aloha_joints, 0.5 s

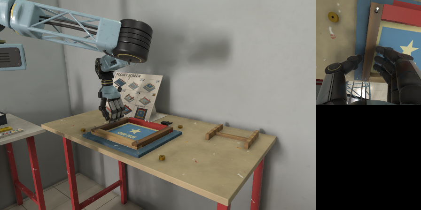R joints 35 101 70 121 69 -81 -26, 532 194 72, 3 -3 -100, 44 -90 4, 32, tips 0 -28 175, 30 27 177, 0 27 177, -30 26 177. Torso joints 778. Camera 168 -948 433, 48 84 -25, 86 -50 -2
[0.615, 1.759, 1.224, 2.114, 1.198, -1.407, -0.453, 0.21, 0.000, -0.028, 0.175, 0.030, 0.027, 0.177, 0.000, 0.027, 0.177, -0.030, 0.026, 0.177, 0.778]

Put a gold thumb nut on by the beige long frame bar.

[0.586, 1.658, 1.192, 2.180, 1.224, -1.327, -1.025, 0.22, 0.000, -0.030, 0.176, 0.030, 0.027, 0.178, 0.000, 0.027, 0.178, -0.030, 0.028, 0.178, 0.779]
